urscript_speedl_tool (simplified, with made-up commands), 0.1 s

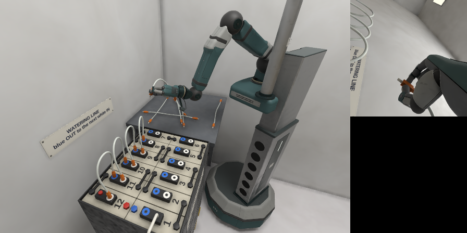R -125 335 745, -97 9 20, -22 -60 -77, 1, tips 20 34 107, 18 56 110, 6 45 63. Base. Camera 1479, 0 54 84, 100 1 0

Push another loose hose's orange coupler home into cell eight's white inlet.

speedl(in_tool([0.210, 0.072, 0.043, -0.12, 0.15, -0.13]), a=5)
rq_move(255)
set_thumb([0.000, 0.000, 0.000])
set_index([0.000, 0.000, 0.000])
set_middle([0.000, 0.000, 0.000])
set_base([0.000, 0.000, 0.00])
